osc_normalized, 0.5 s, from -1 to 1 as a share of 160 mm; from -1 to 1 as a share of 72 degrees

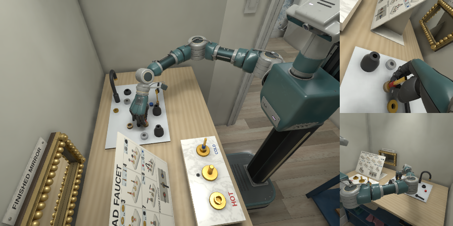R 640 -123 46, 0 0 -100, 42 91 0, 7, tips 15 34 124, 24 59 126, 6 53 124, -10 41 62, -21 40 56. Base. Camera 566 456 717, -7 -67 -74, -99 12 -2

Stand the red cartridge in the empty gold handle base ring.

[0.000, -0.002, 0.171, 0.000, 0.000, 0.000, 1.00, 0.001, 0.006, 0.003, -0.001, -0.006, 0.000, 0.000, 0.000, 0.000, -0.006, -0.001, -0.006, 0.000, 0.000, 0.000, 0.000, 0.000, 0.000]
